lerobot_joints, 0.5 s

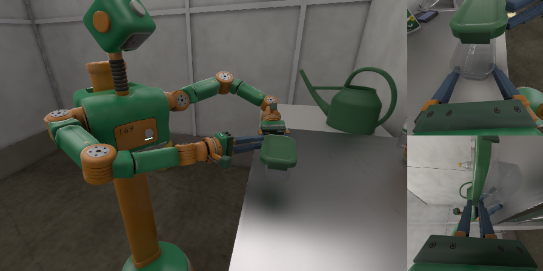R joints 81 -6 -96 78 -27 -9 22, 382 281 1010, 24 97 -7, -5 -6 -100, 15. L joints 17 103 -44 78 -6 55 -98, 392 370 929, 65 -54 -54, -65 -76 -2, 74. Torso joints 732. Camera 757 -179 1307, -74 52 -43, 58 81 -3
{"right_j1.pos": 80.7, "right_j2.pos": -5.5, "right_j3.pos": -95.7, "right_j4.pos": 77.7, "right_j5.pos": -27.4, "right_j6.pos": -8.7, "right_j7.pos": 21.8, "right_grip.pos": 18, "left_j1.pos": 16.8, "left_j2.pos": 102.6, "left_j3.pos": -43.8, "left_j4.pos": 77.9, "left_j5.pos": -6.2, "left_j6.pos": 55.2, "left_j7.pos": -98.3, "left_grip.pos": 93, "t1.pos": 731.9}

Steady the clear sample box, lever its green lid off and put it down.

{"right_j1.pos": 82.1, "right_j2.pos": 8.1, "right_j3.pos": -90.4, "right_j4.pos": 70.2, "right_j5.pos": -25.9, "right_j6.pos": 14.9, "right_j7.pos": 23.2, "right_grip.pos": 0, "left_j1.pos": 16.7, "left_j2.pos": 102.5, "left_j3.pos": -43.9, "left_j4.pos": 77.7, "left_j5.pos": -6.2, "left_j6.pos": 55.4, "left_j7.pos": -98.4, "left_grip.pos": 100, "t1.pos": 731.8}
